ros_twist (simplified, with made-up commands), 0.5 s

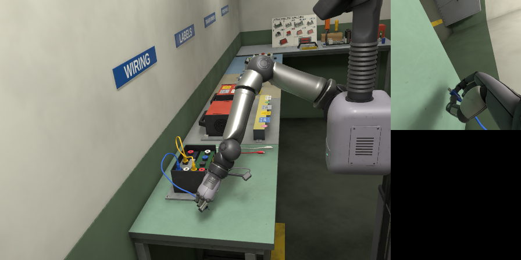R 494 118 882, 41 -11 -91, 25 97 -1, 1, tips 14 29 89, 16 47 91, 5 38 53, -9 36 47. Base. Camera 236 927 1523, 27 -87 -40, -96 -24 -12

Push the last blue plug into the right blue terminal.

twist: {linear: {x: -0.034, y: -0.003, z: -0.047}, angular: {x: 0.02, y: 0.07, z: 0.00}}
gripper: {position: 0.000}
thumb: {thumb_x: 0.000, thumb_y: 0.000, thumb_z: 0.000}
index: {index_x: 0.000, index_y: 0.000, index_z: 0.000}
middle: {middle_x: 0.000, middle_y: 0.000, middle_z: 0.000}
ring: {ring_x: 0.000, ring_y: 0.000, ring_z: 0.000}
cmd_vel: {linear: {x: 0.000, y: 0.000}, angular: {z: 0.000}}
